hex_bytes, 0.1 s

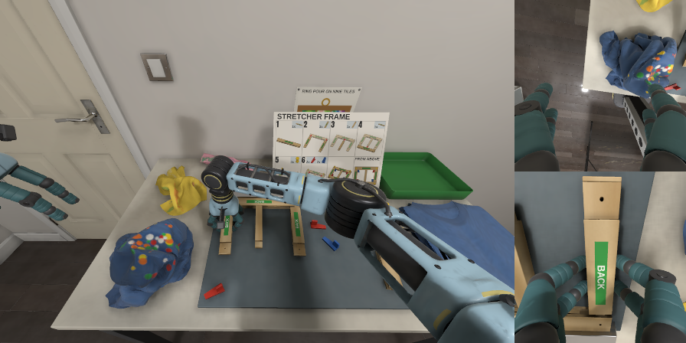R -96 533 346, -1 100 0, -100 -1 -5, 28, tips 18 -21 131, 19 23 131, -19 22 131, -19 -22 131. L -416 276 205, 0 100 0, 99 0 14, 112, tips 19 66 131, 19 -66 131, -19 -66 131, -19 66 131. Base. Camera 1358, 0 66 75, 100 0 0

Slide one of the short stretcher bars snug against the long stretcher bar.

7FC8048017FA801820E22800800800800800800800800800800800800800800800800800800000800800800800800800800800800800800800800800800
